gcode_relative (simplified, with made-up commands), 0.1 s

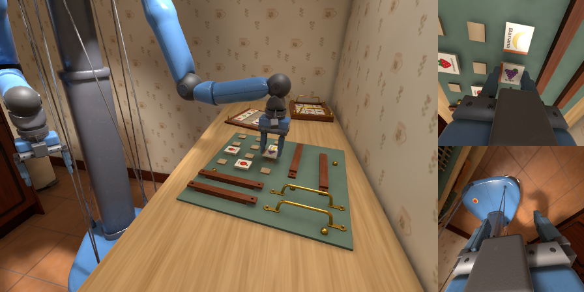R 160 -210 836, 0 0 -100, 0 -100 0, 94. L 483 408 846, 0 0 -100, 90 44 0, 47. Base. Camera 945 -206 1233, -69 57 -44, 63 77 0

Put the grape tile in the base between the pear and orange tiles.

T2 G91 G1 X-15.0 Y14.5 Z6.6 A0.0 B-0.1 C-4.1 S44.6
